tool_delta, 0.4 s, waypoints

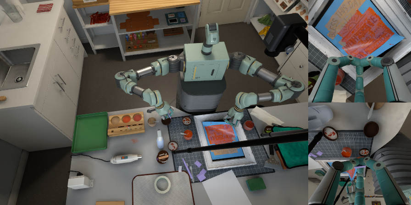R 24 1081 581, 34 94 3, 38 -17 91, 1, tips 0 -8 146, 7 0 146, -9 7 147. L 441 1166 547, -11 98 -18, -98 -8 17, 0, tips 0 7 132, 6 -1 132, -7 -4 132. Base. Camera 1280, -6 84 53, 100 7 0

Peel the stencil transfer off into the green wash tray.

R501500500499500500499t500510494i486495491m515488489 L535515470494514500503t500488491i484507486m516509486 B500500500
